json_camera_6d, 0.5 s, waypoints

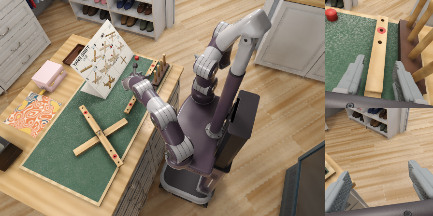R 262 -347 1433, -33 -42 84, 90 -42 14, 94. L -117 -214 1457, 34 -35 87, 92 32 -23, 48. Base. Camera 1214, -3 -51 -86
{"right": {"position": [0.262, -0.347, 1.433], "rotation": [-0.299, -0.802, -0.517, 0.896, -0.423, 0.138], "gripper": 0.094}, "left": {"position": [-0.117, -0.214, 1.457], "rotation": [0.200, -0.879, -0.432, 0.919, 0.321, -0.227], "gripper": 0.048}, "base": [0.000, 0.000, 0.000]}

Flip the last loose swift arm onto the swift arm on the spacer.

{"right": {"position": [0.262, -0.348, 1.433], "rotation": [-0.299, -0.802, -0.518, 0.896, -0.423, 0.138], "gripper": 0.094}, "left": {"position": [-0.116, -0.191, 1.493], "rotation": [0.201, -0.873, -0.444, 0.920, 0.324, -0.221], "gripper": 0.048}, "base": [0.000, 0.000, 0.000]}
